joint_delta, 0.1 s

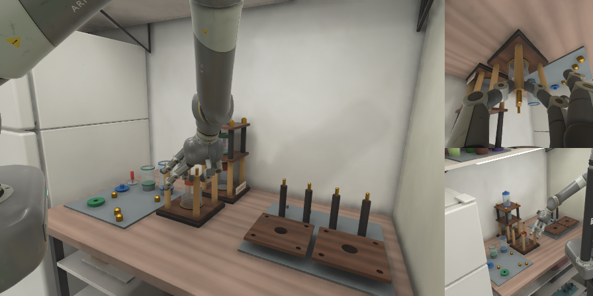R joints 39 48 61 120 -34 22 -134, 547 235 161, 14 54 -83, -94 33 6, 15, tips 0 -20 175, 30 96 176, 0 18 177, -30 102 174. Torso joints 800. Base. Camera 187 -419 417, 56 80 -21, 82 -57 2

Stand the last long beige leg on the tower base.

R500500499501500498501486t500518492i500500500m500472486r500504497 B500500500
